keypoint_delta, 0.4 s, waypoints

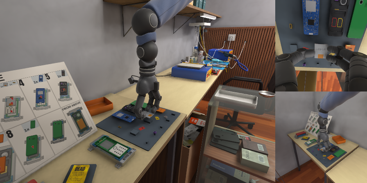R 33 331 569, 0 100 2, 57 -2 82, 32, tips 0 -29 159, 15 26 160, -15 26 160. Camera 1150, -1 37 93, 100 2 0

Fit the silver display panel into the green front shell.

R448474445510501511493501487t500503499i500499499m500499499
